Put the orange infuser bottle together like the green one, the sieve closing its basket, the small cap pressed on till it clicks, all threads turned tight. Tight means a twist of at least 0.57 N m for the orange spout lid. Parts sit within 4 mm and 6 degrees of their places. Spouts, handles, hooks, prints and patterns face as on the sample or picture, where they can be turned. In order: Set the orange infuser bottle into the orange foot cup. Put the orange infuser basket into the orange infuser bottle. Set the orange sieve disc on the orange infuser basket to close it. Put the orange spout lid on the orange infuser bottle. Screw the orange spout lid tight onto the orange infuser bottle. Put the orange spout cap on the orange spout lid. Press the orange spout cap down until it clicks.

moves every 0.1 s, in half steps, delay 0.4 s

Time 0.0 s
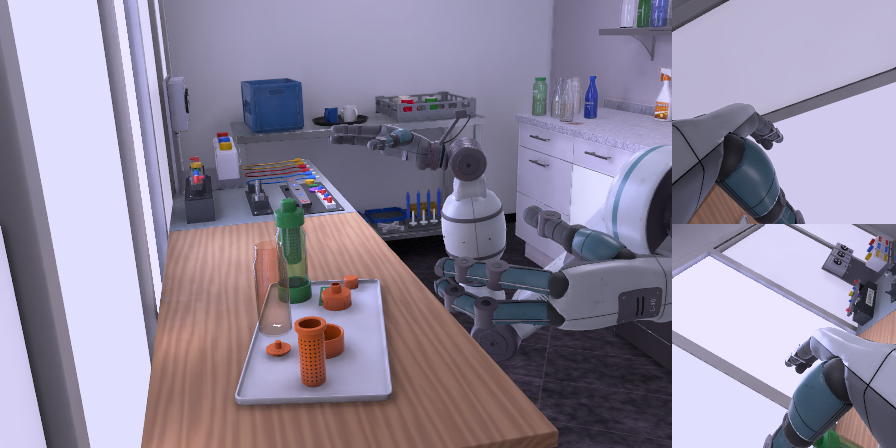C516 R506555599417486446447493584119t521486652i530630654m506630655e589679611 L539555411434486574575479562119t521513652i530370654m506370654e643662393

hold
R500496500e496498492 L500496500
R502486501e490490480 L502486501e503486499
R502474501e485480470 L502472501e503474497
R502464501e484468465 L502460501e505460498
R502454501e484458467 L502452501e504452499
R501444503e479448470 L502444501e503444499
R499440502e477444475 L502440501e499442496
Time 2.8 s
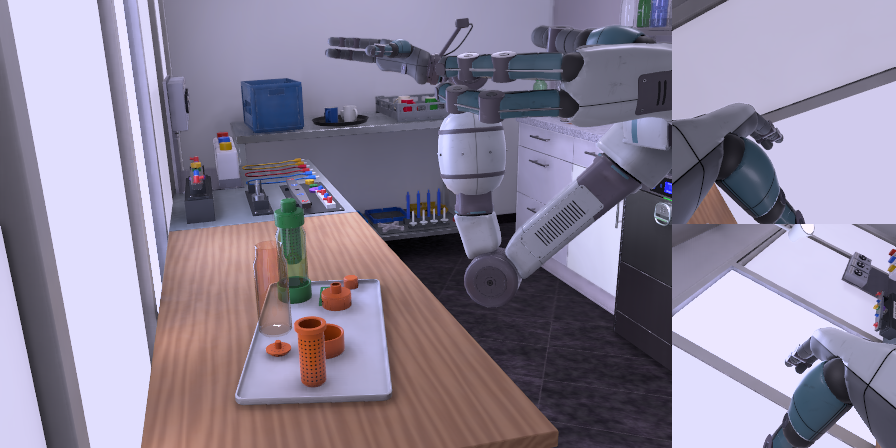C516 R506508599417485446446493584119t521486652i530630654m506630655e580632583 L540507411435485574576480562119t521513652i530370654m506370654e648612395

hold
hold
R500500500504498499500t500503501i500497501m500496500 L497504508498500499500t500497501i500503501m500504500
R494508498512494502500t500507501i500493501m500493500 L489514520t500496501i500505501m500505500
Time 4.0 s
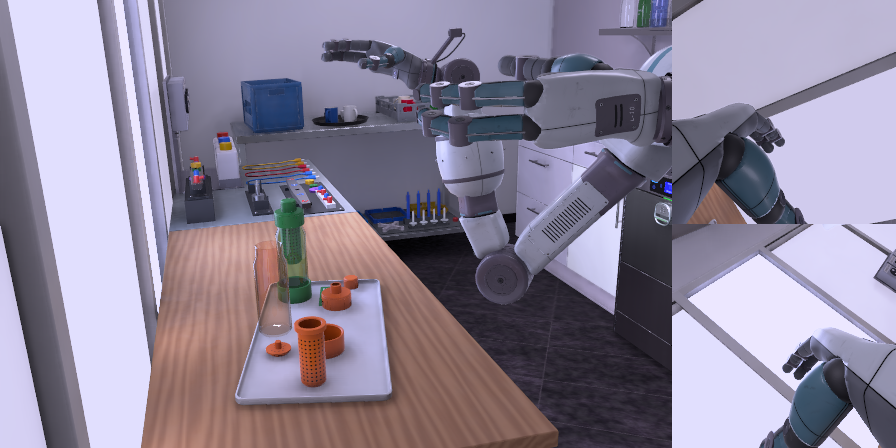C516 R503513597425495435438474574093t522501653i530614655m506615654e587634591 L534516421435490575576481563107t522506654i530379655m506378654e648615399

R484524490533478507500t500501500i500498500m500498500 L470548557492502497500m500499500
R482526490535480508500t500502500i500496500m500495500 L470546557492502497500m500499500
R482526490536480506500t500508500i500493500m500496500e510476556 L468546557492502497500t500502500i500499500
R482524490534480505500t500499500i500499500m500498500 L467548559492502497500
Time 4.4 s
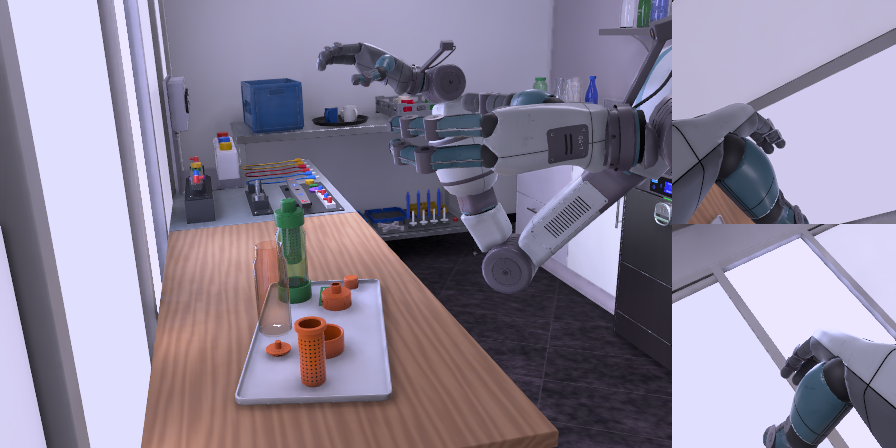C516 R500519595434510426431454555073t522512653i530605655m506605654e595634607 L527525433436495577576483563097t522499654i530383655m506380654e646620405

R482524490534478505500t500498500 L468548557492500497500e494514525
R480524489535478508500 L469546559492500497500e503502499
R482524490535480508500 L469544559492502499500e503494491
R483524488536480506500 L470546557492502499500e497500503
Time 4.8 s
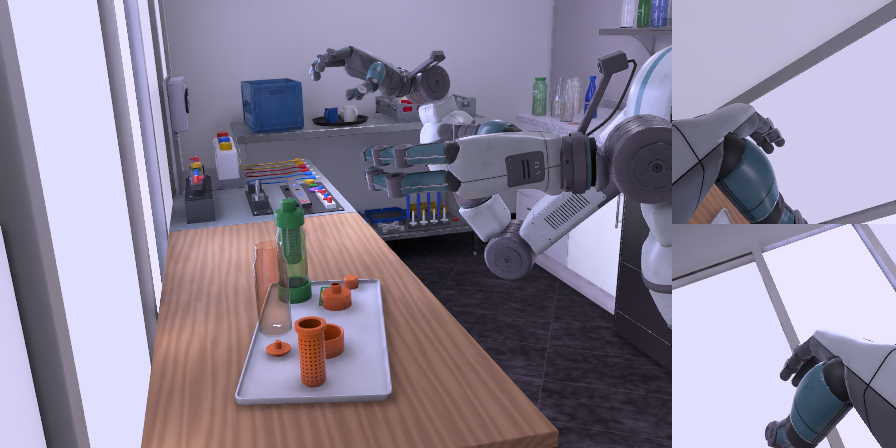C516 R496525593445528421427438529057t522521653i530597655m506600654e599629623 L520537446437501578577486562105t521504653i530380655m506379654e644624413

R484526486536480506500 L469550555492502497500e491508520
R482524490533480507500 L467548559492502497500e492496504
R482524490533480507500 L467544559492502497500e492490497
R483524488536480506500 L470546557492500497500e489496509
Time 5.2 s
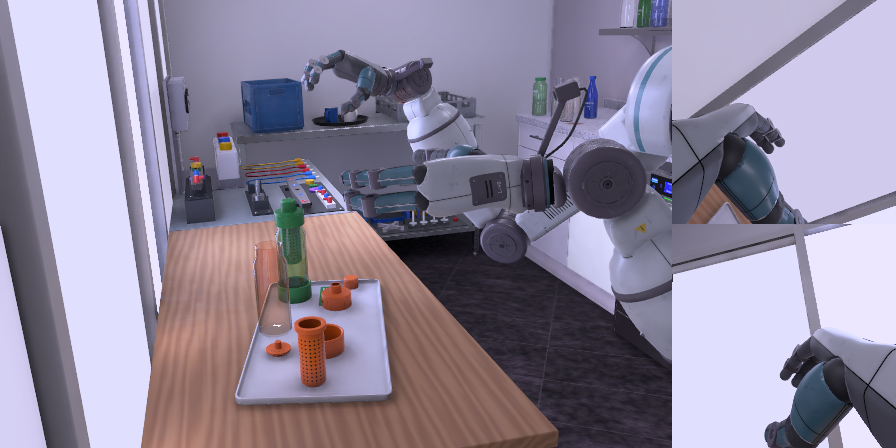C516 R493531590455545423428431502064t521516653i530600655m506600654e598621632 L514546458438506578577489563104t522504653i530380655m506379654e644625414

R484526486536480506500 L470548557492502497500e486496510
R483524488534480505500 L469546559492502497500e485488499
R483524488534480505500 L468546557492502497500e485478489
R484524486535482508500 L468548557492500497500e482478490
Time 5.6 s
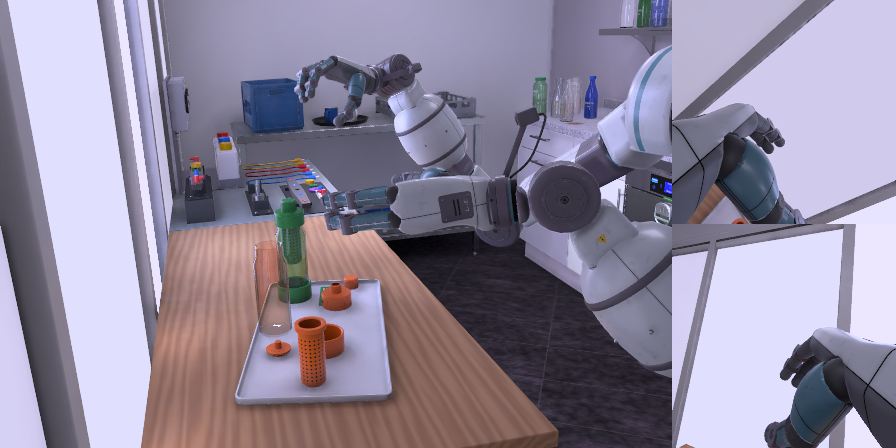C516 R490537588462562431433430474064t521516653i530600655m506600654e595613639 L507556470439512578578490562104t522504653i530380655m506379654e643625416

R486526485535482508500 L468548557492500497500e480488508
R486526487536480506500 L470548557492502497500
R484524486534480505500 L469546559492502497500
R483526488534480505500 L467548559491502497500
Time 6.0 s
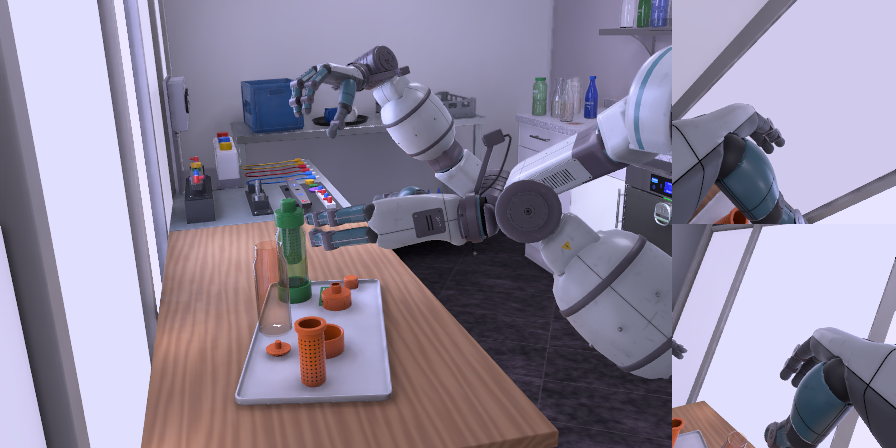C516 R487543586468576443442437449064t521516653i530600655m506600654e592602645 L501566482440517578578492562104t522504653i530380655m506379654e639621415

R484528486533480507500 L467546559491502497500
R486526485535480508500 L468546557492502499500e478504541
R486528485535480508500 L470548557492500499500e479504542
R486526485533482507500e475458498 L470548557492500497500e479504544
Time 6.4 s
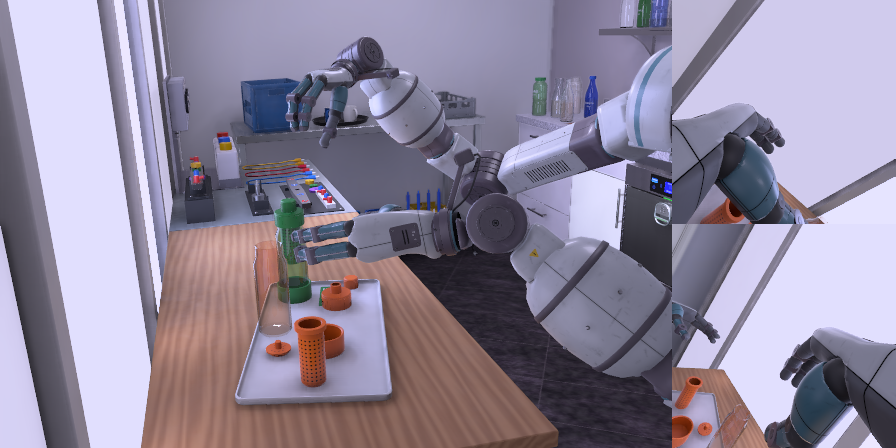C516 R484548584471586457451448430064t521516653i530600655m506600654e589594648 L495575493441521578579494561104t522504653i530380655m506379654e636622420

R484526484534482505500e473464493 L470544557492500497500e478502545
R484528484534480505500 L470546557492502497500e479502544
R486526487533482507500 L472540550492502497500e480500540
R489524488530484506500 L478534541494500498500e485500533
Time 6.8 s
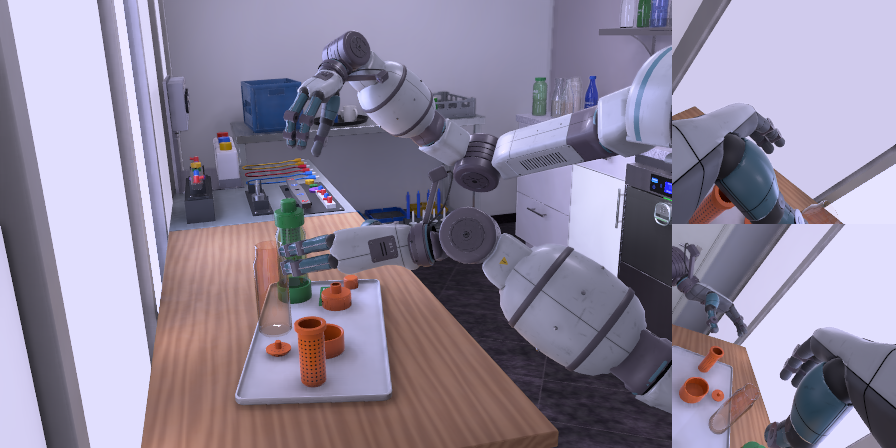C516 R481554582471593476465466413064t521516653i530600655m506600654e585583650 L489585505442527577579497561104t522504653i530380655m506379654e631623428

R491520489523486506500 L483526532496500499500
R492516491520488505500 L486522529496500499500
R494512494514492503500 L489516520
hold
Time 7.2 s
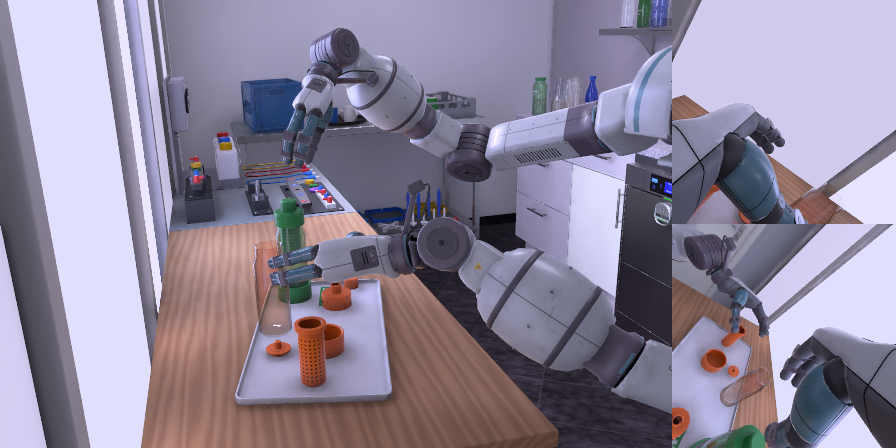C516 R478560579468595495478487403064t521516653i530600655m506600654e579576648 L483594515444532576580499560104t522504653i530380655m506379654e627623437

hold
R502498501500500500500 L502498501
hold
hold
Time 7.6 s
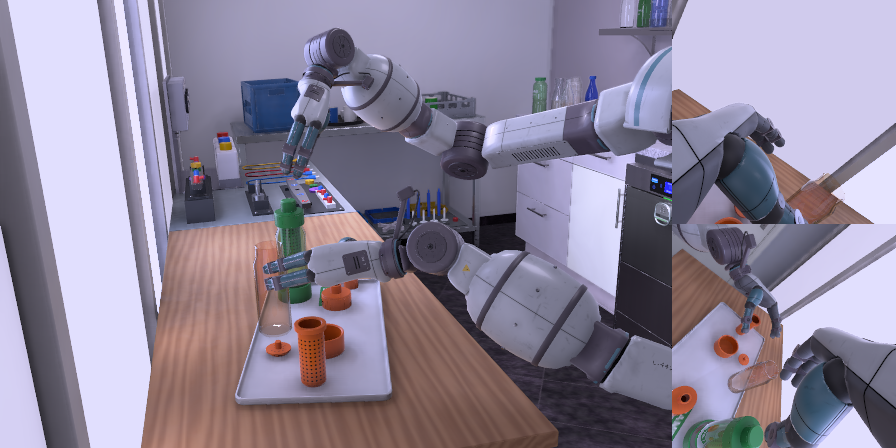C516 R476563578466594504485499401064t521516653i530600655m506600654e575574646 L480598521444534576580499560104t522504653i530380655m506379654e625623442

L489514515t500498500i500502500m500502500e490488499
L476528534t500499500i500501500m500501500e477474500
L463540553497502501500t500491501i500506501m500503500e463460502
L459546560t500499500i500501500m500501500e456452506
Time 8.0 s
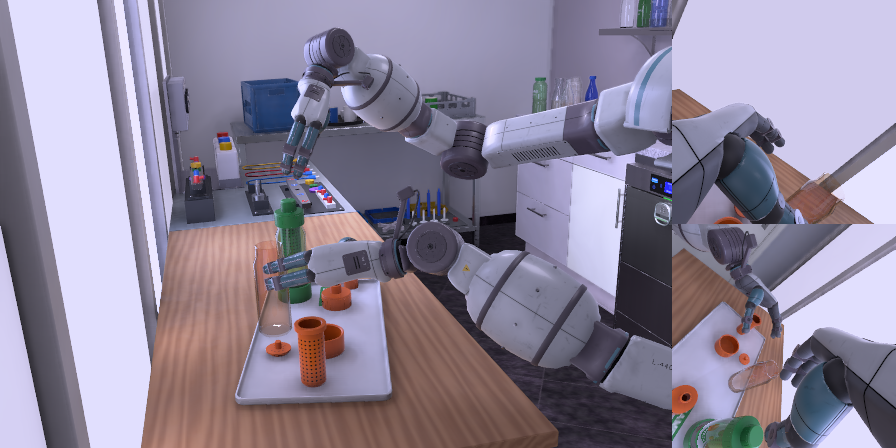C516 R476563578466594504485499401064t521516653i530600655m506600654e575574645 L480598521444534576580499560104t522504653i530380655m506379654e625623442

L466542550t500498500i500502500m500501500e461454508
L476530534t500489501i500507501m500505500e473464506
L489512515t500501500i500500499m500501500e484478503
L497504503t500498500i500501500m500502500
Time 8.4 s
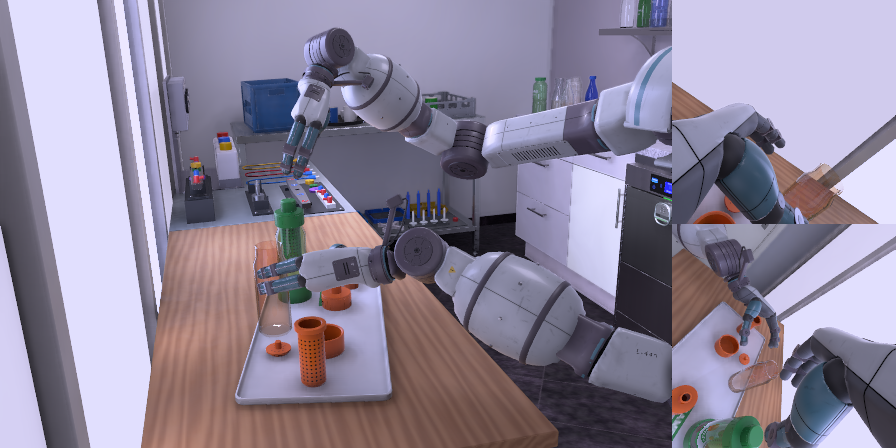C516 R476563578466594504485499401064t521516653i530600655m506600654e575574645 L474606530444534576581500559096t522499654i530384655m506382654e618616443

R501500498 Lt500506499i500497499
Lt500503499
L499502504t500502499i500501500m500502500
L488502517t500497500i500505500m500505500e485484507
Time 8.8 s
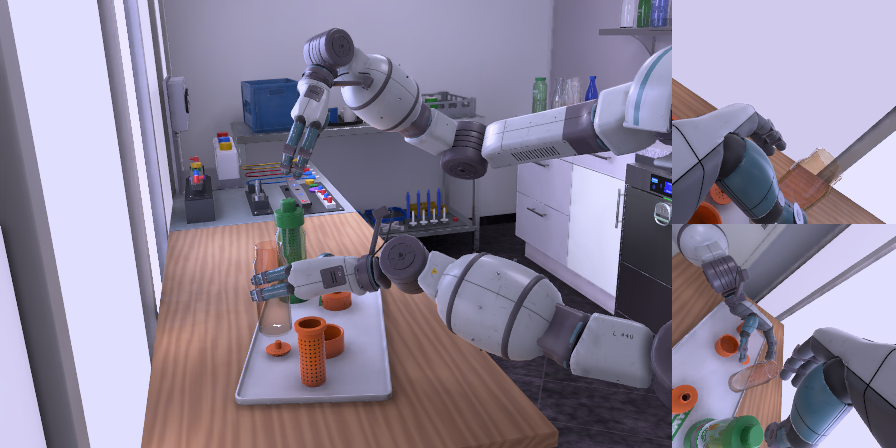C516 R476563578466594504485499401064t521516653i530600655m506600654e575574645 L471609535444534576581501559092t522497654i530385655m506384654e614611444

L477502530t500495500m500505500e472466514
L470502538t500495500i500505500m500505500e465456522
L471504541t500495500i500505500m500505500e466456526
L475504536t500495500i500505500m500505500e469458523
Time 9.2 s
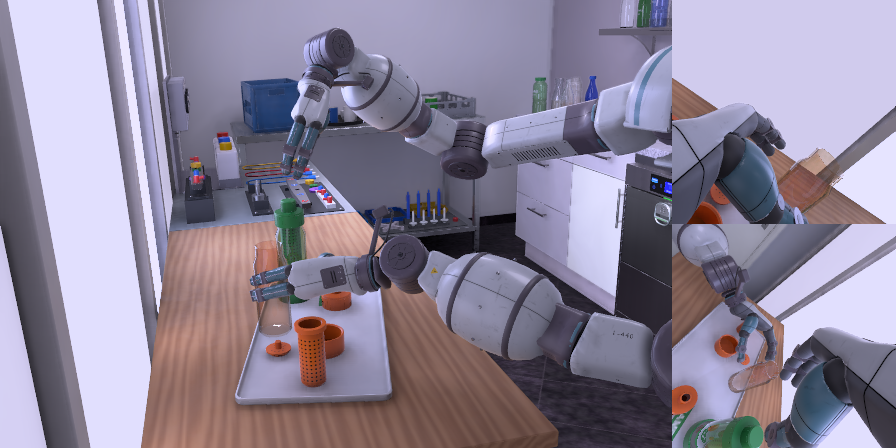C516 R476563578466594504485499401064t521516653i530600655m506600654e575574645 L470610536444534576581500559092t522499653i530386655m506386654e613610445

L480502529t500495500i500505500m500505500e473462518
L489502513t500496500i500505500m500505500e484476509
Lt500496500i500505500m500505500e495490502
L500500500t500496500i500505500m500505500
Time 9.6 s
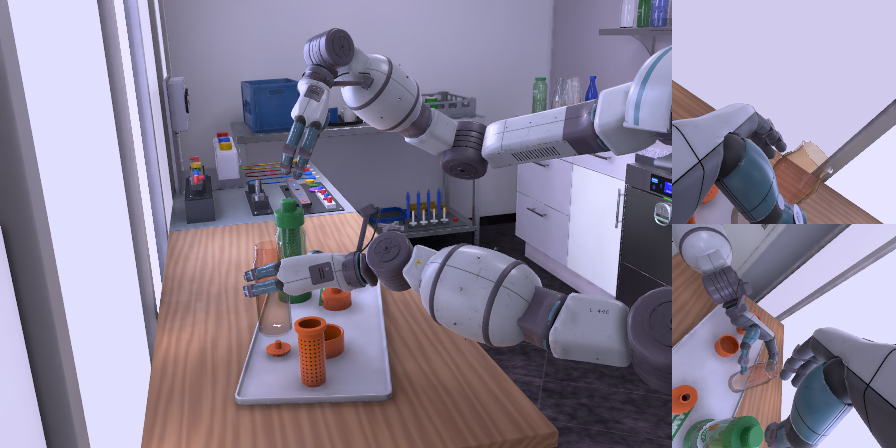C516 R476563578466594504485499401064t521516653i530600655m506600654e575574645 L464610544444534576581500559079t522493653i530393655m506393654e607601449

Lt500496500i500505500m500505500
Lt500496500i500505500m500505500
Lt500496500i500505500m500505500
Lt500496500i500505500m500505500
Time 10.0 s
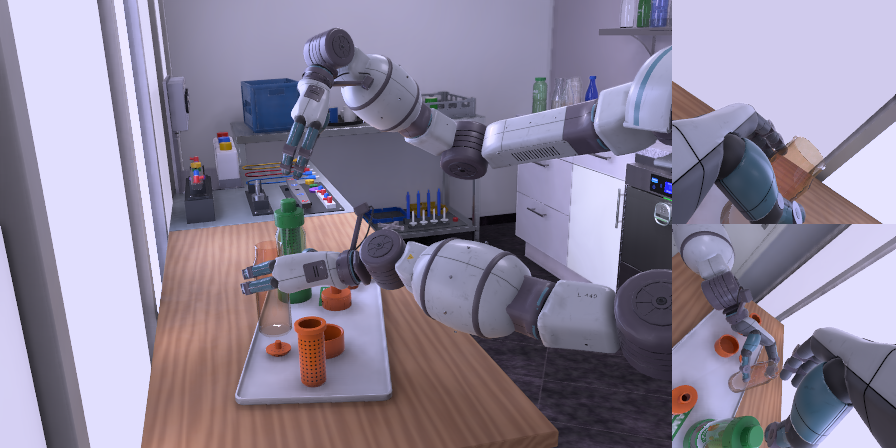C516 R476563578466594504485499401064t521516653i530600655m506600654e575574645 L463611545444534576581500559070t522488653i530398655m506398654e605598451

Lt500501500i500501500m499500500
Lt500487499i500507499m500504499
Lt501472496i500515497m500508498
L500496500t503461492i500522495m500512497
L503480499t503464492i500522495e491478484
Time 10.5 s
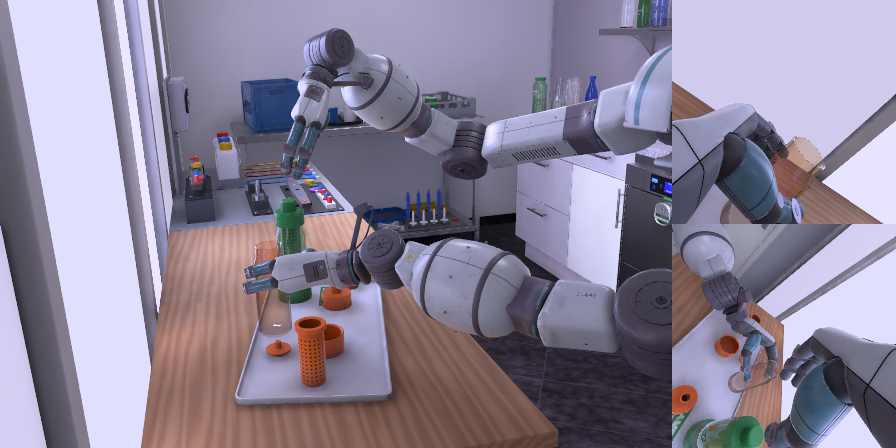C516 R476563578466594504485499401064t521516653i530600655m506600654e575574645 L462611545444534576581500559061t522486653i530405655m506404655e605598451

L508460494500498500500t503463492i500525495m500515497e486456468
L532448475499488502500e495464447
L558450454498478499500e515496437
L575460441498472499500e529524440
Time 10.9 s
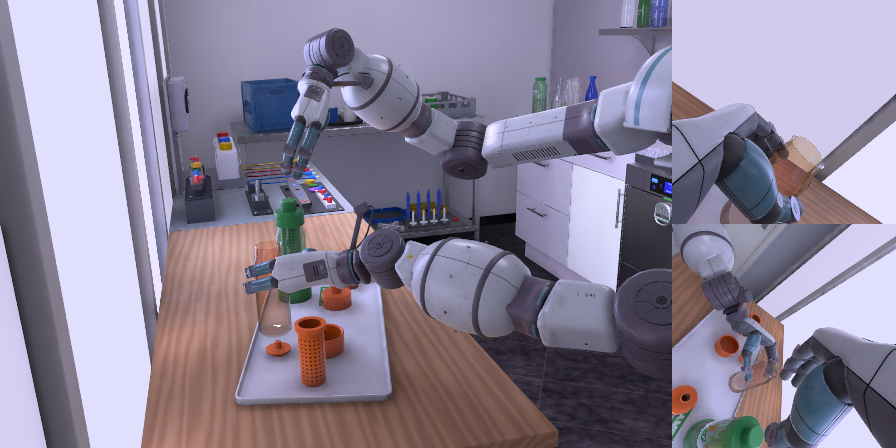C516 R476563578466594504485499401064t521516653i530600655m506600654e575574645 L463610545444534576581500559056t521481653i530406654m506403654e604597450

L578462438500470500500e532530450
L576480439499470502500e533532458
L569494445499472502500e532534467
L555506457500480500500e527530477
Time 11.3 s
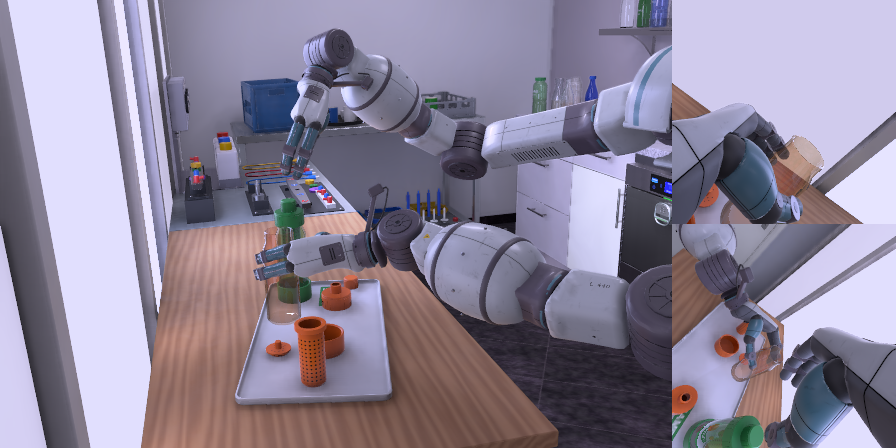C516 R476563578466594504485499401064t521516653i530600655m506600654e575574645 L470601539437535569574501567056t521482653i530406655m506404655e604593442

L535506472500486500500e519522487
L516506484e510510495
L506504496
hold
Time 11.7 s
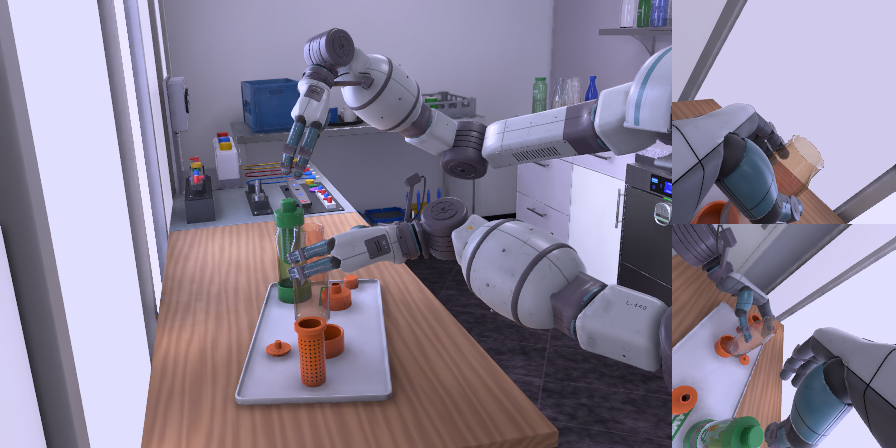C516 R476563578466594504485499401064t521516653i530600655m506600654e575574645 L485597526424534555559502581056t521482653i530406655m506404655e611600432

hold
L500510500
L500522500499500497500
L500532500
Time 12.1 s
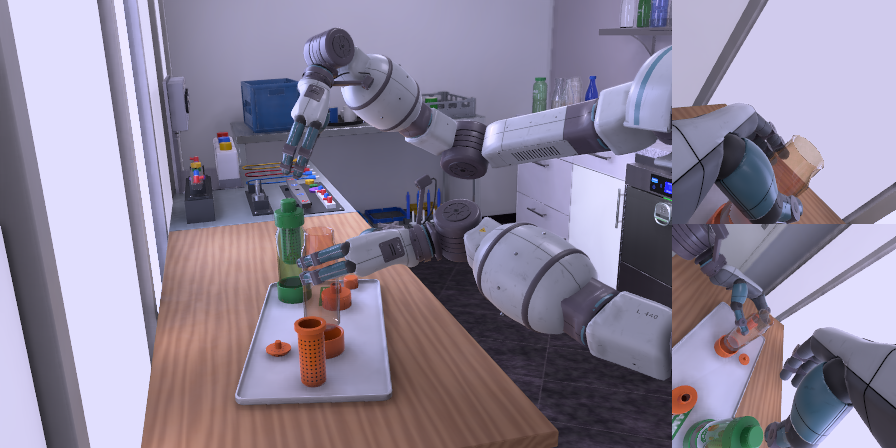C516 R476563578466594504485499401064t521516653i530600655m506600654e575574645 L488598524421534552556502583056t521482653i530406655m506404655e614602430

L499534502e505512504
L499536502e506512502
L500536500e508512503
L501542498e509516503
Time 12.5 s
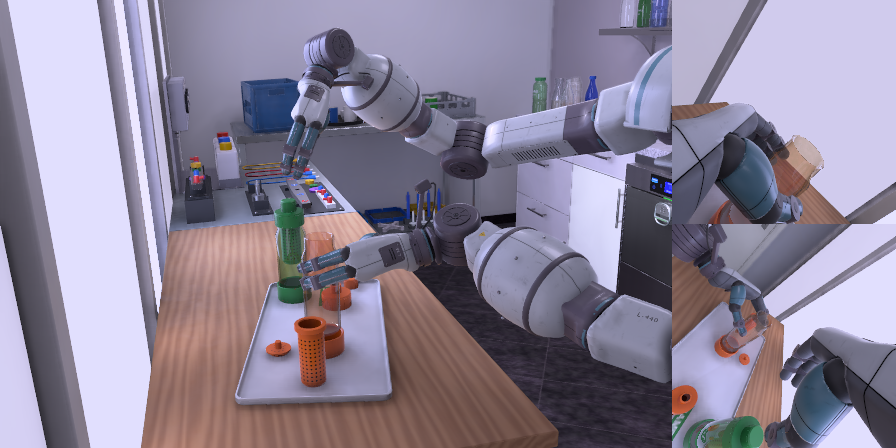C516 R476563578466594504485499401064t521516653i530600655m506600654e575574645 L488602523422535551556502583056t521482653i530406655m506404655e615604431

L498540499e508516503
L497538501e507514504
L499536502e507514504
L500532500e507512504
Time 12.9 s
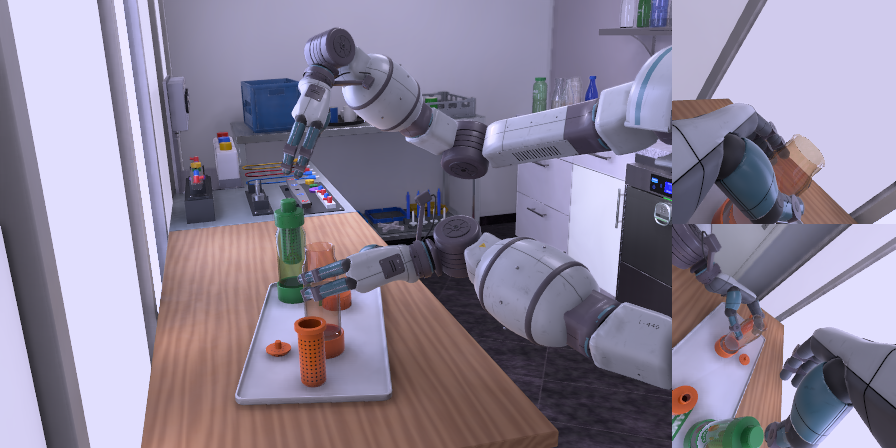C516 R477563578466594504485499401064t521516653i530600655m506600654e575574645 L488607524422535551556502583056t523482653i531406655m506404655e616606431

L500536500e507514504
L497536501e505510504
hold
L498524499
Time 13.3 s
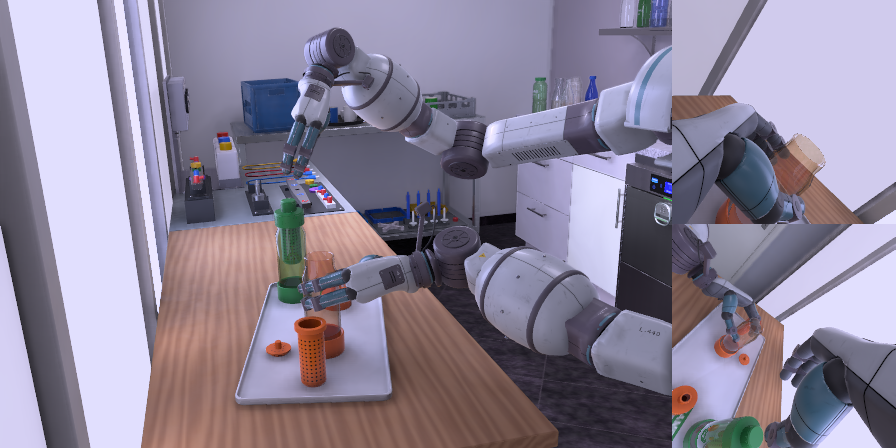C516 R477563578466594504485499401064t521516653i530600655m506600654e575574645 L488610523421534552556503583056t526482653i532406655m506404655e617608432

hold
L499516497
L498500499
L504480501501500498500
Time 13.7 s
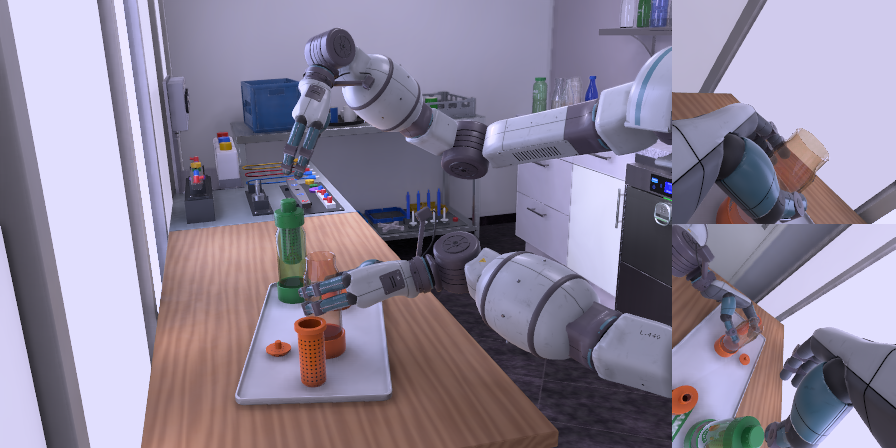C516 R477563578466594504485499401064t521516653i530600655m506600654e575574645 L488612524421534552556503583054t528480653i532406655m506405655e617609432

L532468507e502494488
L559464512t501465491e509500480
L569488513e516510484
L557514511501500498500e520522490
L532528507e518520498
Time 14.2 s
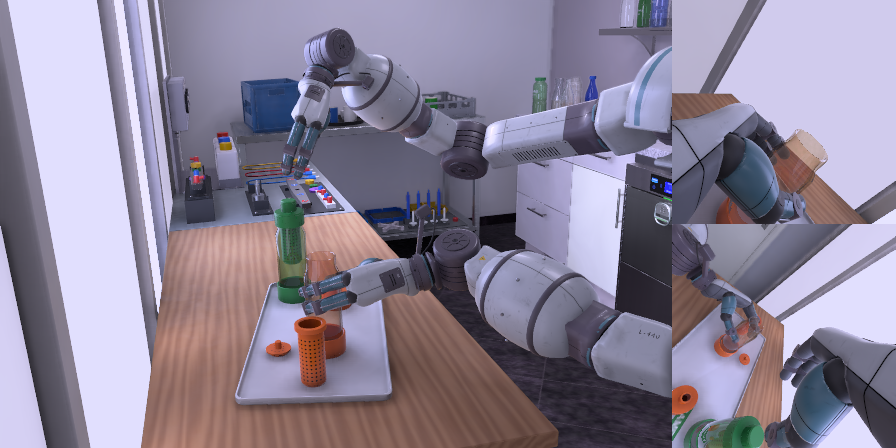C516 R476563578466594504485499401064t521516653i530600655m506600654e575574645 L488610524422535552556502583054t524480653i531407655m505404655e617608431

L511532504e512516502
L500528500e508510503
L500522500e506508502
Le504506501
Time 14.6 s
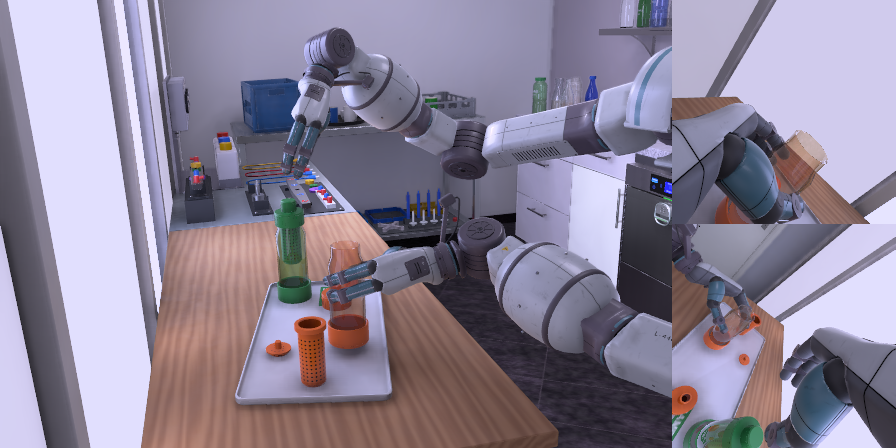C516 R477563578466594504485499401064t521516653i530600655m506600654e575574645 L500608526422535552556502583054t524480653i531407655m505404655e620610429

hold
hold
hold
R499512478
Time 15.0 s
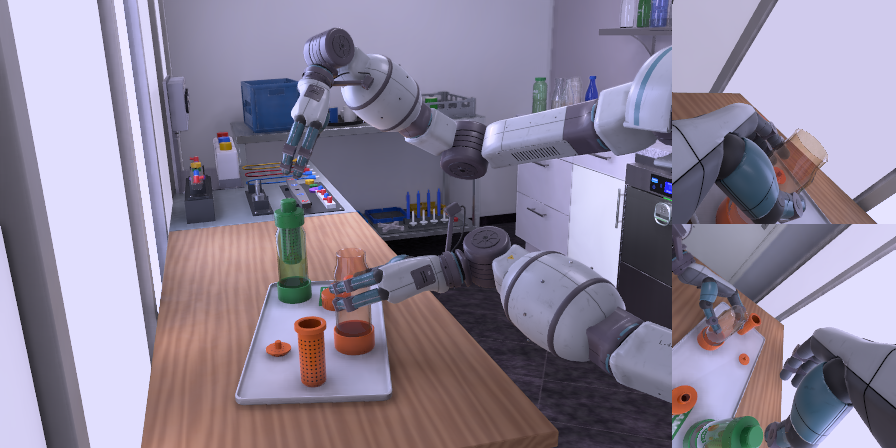C516 R477563578466594504485499401064t521516653i530600655m506600654e575574645 L501612527422534552556502583054t527480653i531406655m506404655e622613429

R502526452500498500500
R505542424 L498514499
R504550406501498498500
R507554399501496498500
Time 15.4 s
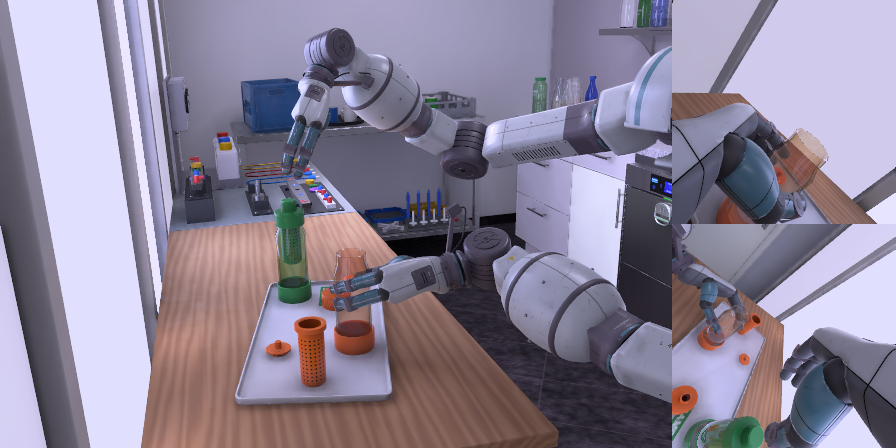C516 R476563578466594504485499401064t521516653i530600655m506600654e575574645 L501612527422534552556502583054t527480653i531406655m506404655e622613429

R506554396 L498512499
R508554397498496499500
R508554397498496499500
R508554397498496499500 L498510499
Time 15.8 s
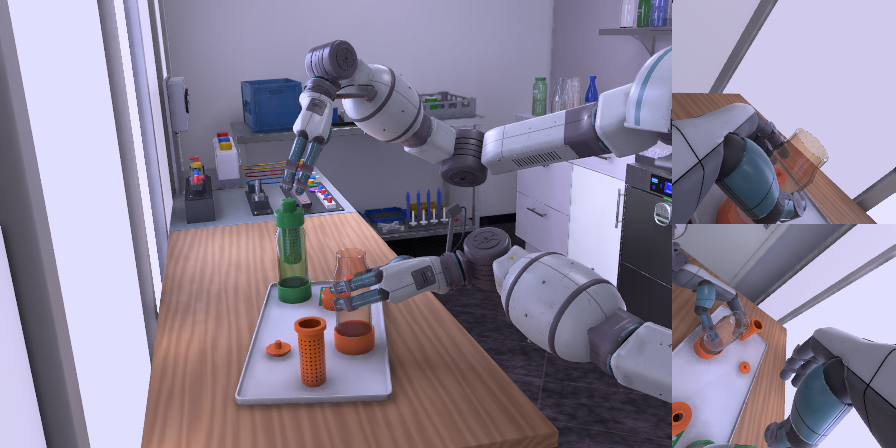C516 R478570564467594504486500401064t521516653i530600655m506600654e573579640 L501612527422534552556502583054t527480653i531406655m506404655e622613429

R508554397
R507556399498496499500
R507554399
R506554396501496498500 L500508500
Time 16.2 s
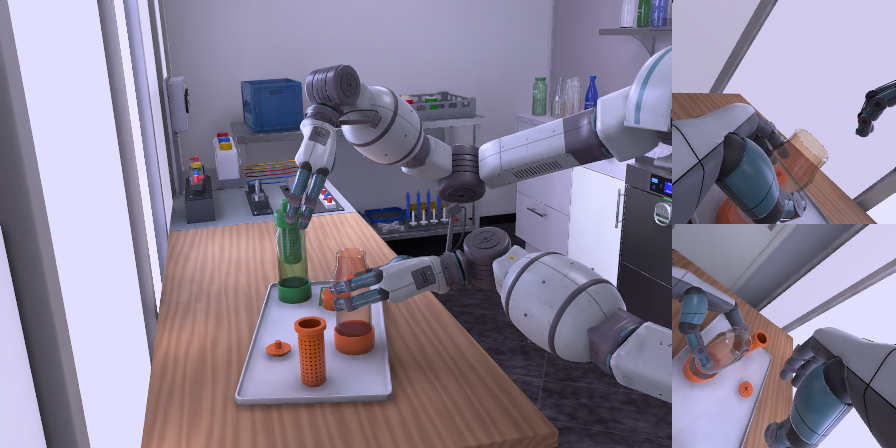C516 R480582541467594503489500401064t521516653i530600655m506600654e567588627 L501612527422534552556502583054t527480653i531406655m506404655e622613429

R508554397501496498500
R508552401 Lt500465492
R508548410498498499500
R506536428
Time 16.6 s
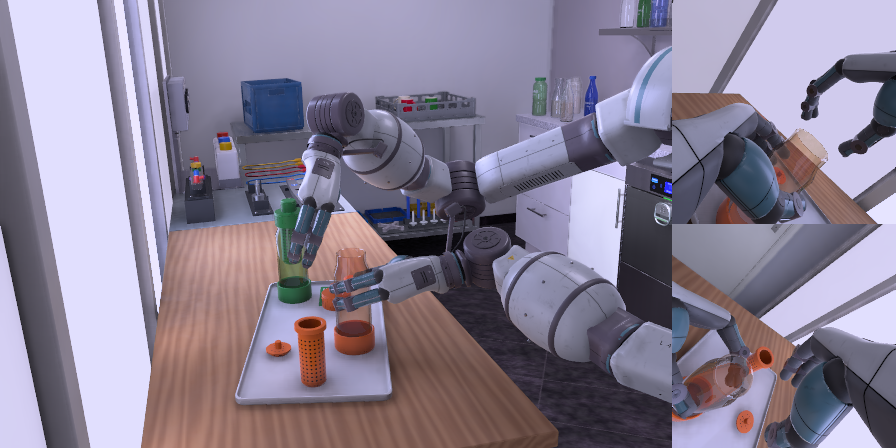C516 R481591522468595502491499400064t521516653i530600655m506600654e565594618 L501612527422535552556502583054t527480653i531406655m506404655e622613429

R504526451 L498508499
R501512477499498502500
R500506494
hold
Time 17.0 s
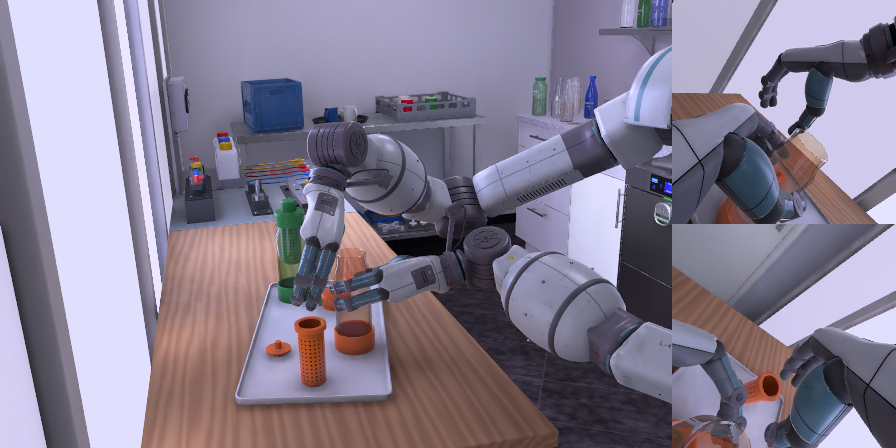C516 R483603500469595502493500400064t521516653i530600655m506600654e561600602 L501612527422535552556502583054t527480653i531406655m506404655e622613429

hold
hold
hold
R498502499
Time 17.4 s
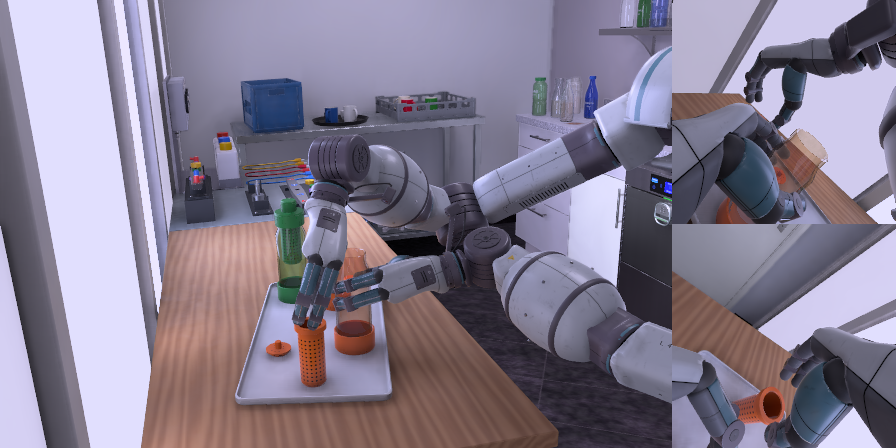C516 R484605495468595502494500400064t521516653i530600655m506600654e561601600 L501612527422535552556502583054t527480653i531406655m505404655e622613429

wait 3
R497514501t500504500i500497500m500497500
R499528502t500505500i500495500m500495500
R499536502t500505500i500495500
R499530502t500504500i500495500m500495500
R500520500t500504500i500495500m500495500
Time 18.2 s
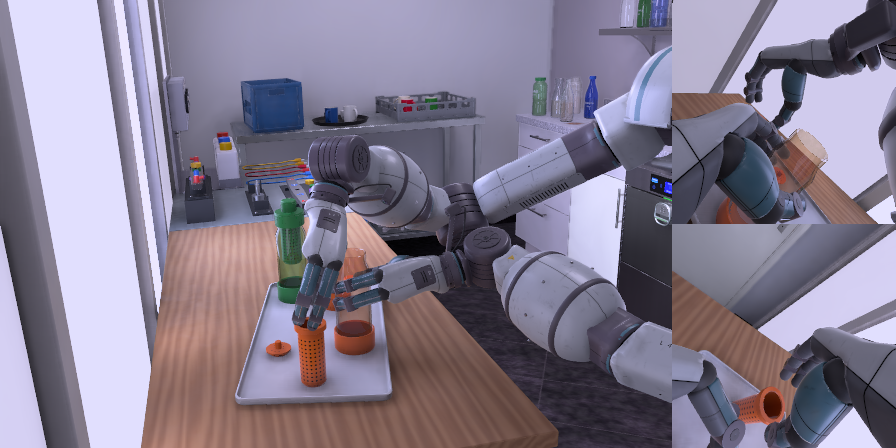C516 R484605495468595502494500400064t521516653i530600655m506600654e561601600 L501612527422535552556502583054t527480653i531406655m505404655e622613429

Ri500495500
Rt500504500i500494500m500496500
Rt500499500i500499500m500495500
Rt500501500i500499500m500501500
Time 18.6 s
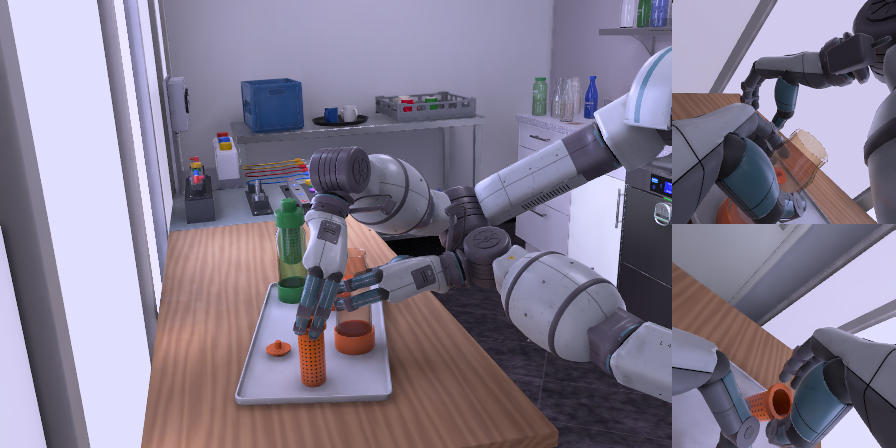C516 R484611495469595502494500400054t522521653i530595655m506595654e563604601 L501612527422535552556502583054t527480653i531406655m505404655e622613429

Rt500507499i500496499m500500499
R497498501t501513498i500492498m500499499
R497478501t501515498i500490498m500496499
R498450506
R500422519t501514498i500490498m500495499
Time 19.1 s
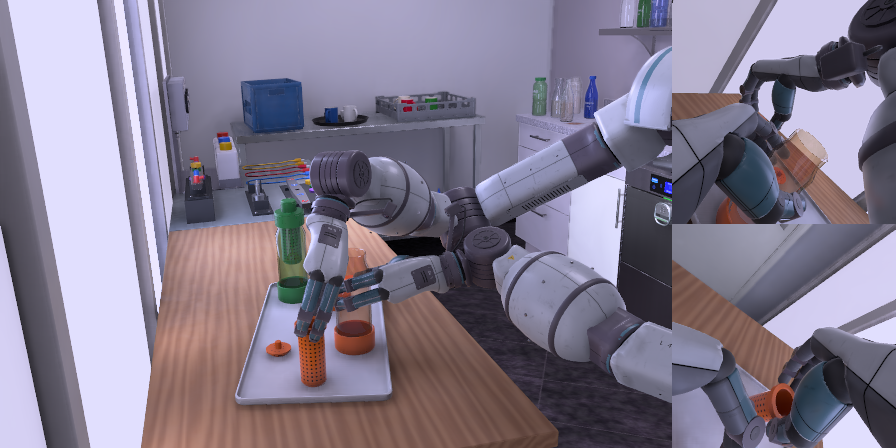C516 R484612495468595501494500400049t521521653i530591655m506591654e563604601 L501612527422535552556502583054t527480653i531406655m505404655e622613429

R502406537
R505394548501500498500
R506396551
R507396549503500499500
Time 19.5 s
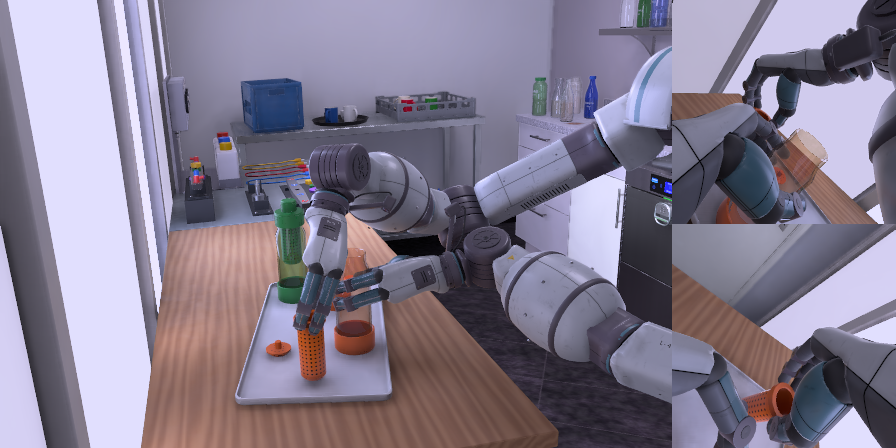C516 R484605496468595502494500400046t521524653i530590655m506590654e561600601 L501612527422535552556502583054t527480653i531406655m505404655e622613429

R511398548
R526400549503500499500 Lt501465492m500514496
R540410551
R555432555
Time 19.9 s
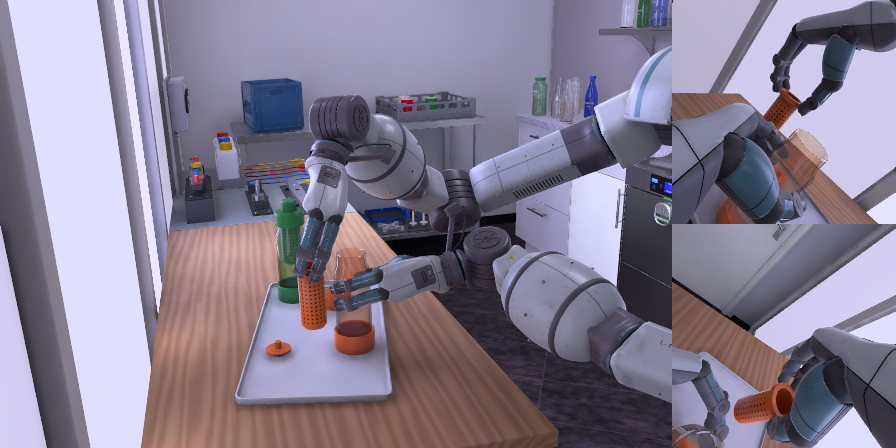C516 R485587504469595502494500400046t521524653i530590654m506590654e559593605 L501612527422535552556502583054t527480653i531406655m505404655e622613429

R562460559
R554488552503500497500
R538502538
R519506517
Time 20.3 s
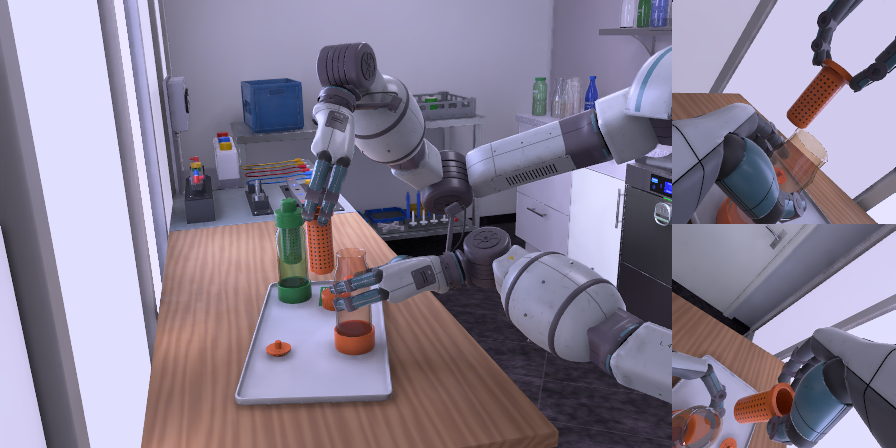C516 R491564516468595503495501400046t521524653i530590654m506590654e557583612 L501612527422535552556502583054t527480653i531406655m505405655e622613429

R504504506
hold
hold
R499512502497500501500
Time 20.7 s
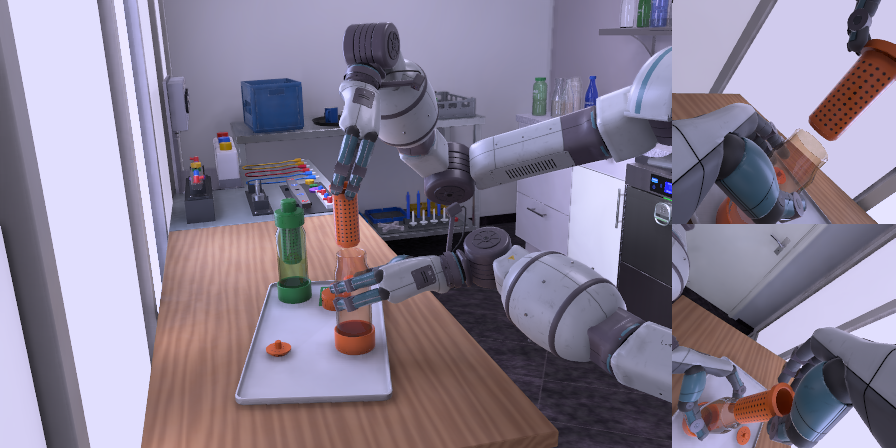C516 R502561525469595504495502400046t521524653i530590654m506590654e561582621 L501612527422535552556502583054t527480653i531406655m505405655e622613429

R499524502496500505500
R499540502
R499548502
R497554501499500502500
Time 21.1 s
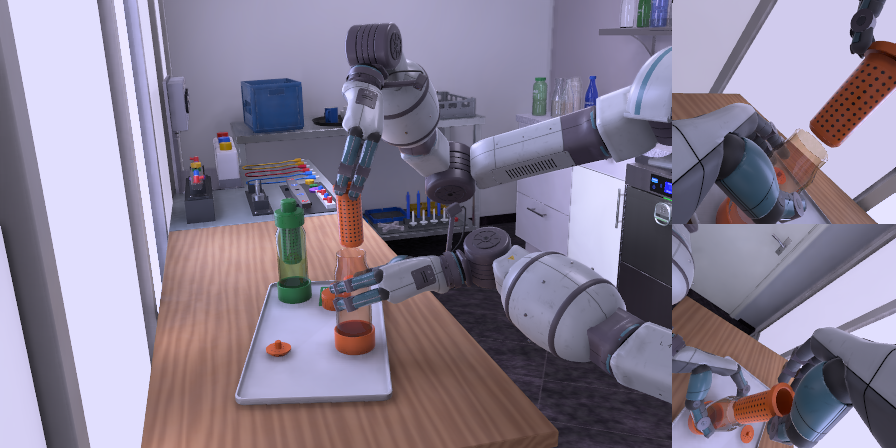C516 R502561525470595504495502400046t521524653i530590654m506590654e561583621 L501612527422535552556502583054t527480653i531407655m505405655e622613429

R497554501
R500556500
R500556500
R498556499
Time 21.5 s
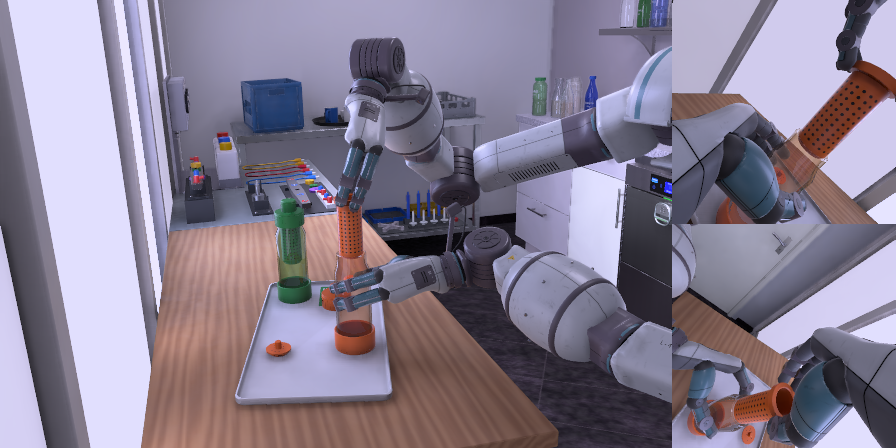C516 R502568526468595502494501400046t521524653i530590654m506590654e564586624 L501612527422535552556502583054t527480653i531406655m505405655e622613429

R498552499
R500548500e517524506
R500540500
R498530499
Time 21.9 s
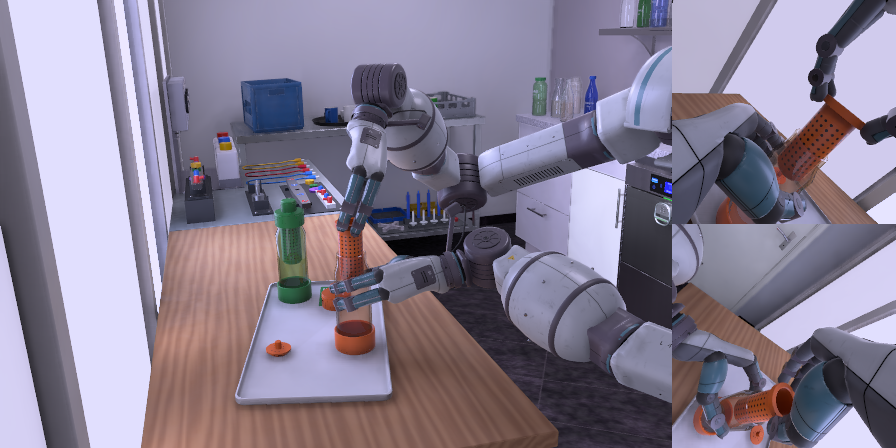C516 R502581526467594502494500400046t521524653i530590654m506590654e570592628 L501612527422535552556502583054t527480653i531407655m505405655e622613429

R498518499
R498512499
hold
hold
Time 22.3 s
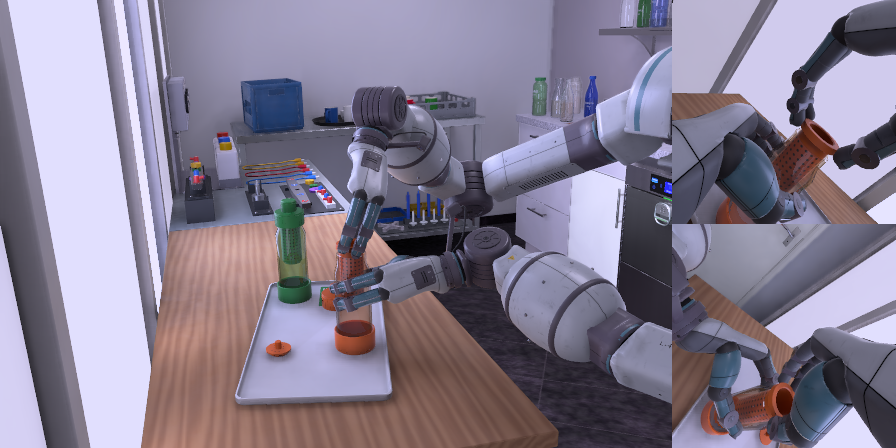C516 R502589526467594502494500400046t521524653i530590654m506590654e573595629 L501612527422535552556502583054t527480653i531406655m505405655e622613429

R498506499t502511499i499493499m500497500
R498504499t501504500i500498500m500499500
Rt500499500i500501500m500501500
R498500499
